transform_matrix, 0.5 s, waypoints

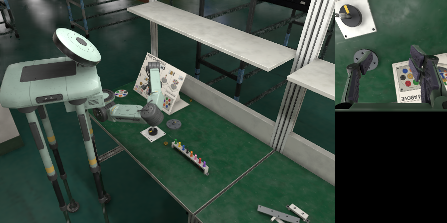R 544 76 955, -1 0 -100, -18 98 1, 72. Base. Camera 199 -1408 2013, 22 77 -60, 96 -28 0
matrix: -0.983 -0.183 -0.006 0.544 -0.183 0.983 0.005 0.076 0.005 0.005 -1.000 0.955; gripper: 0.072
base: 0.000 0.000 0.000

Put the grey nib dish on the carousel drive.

matrix: -0.935 -0.355 0.004 0.642 -0.355 0.935 0.002 -0.004 -0.004 0.000 -1.000 0.864; gripper: 0.040
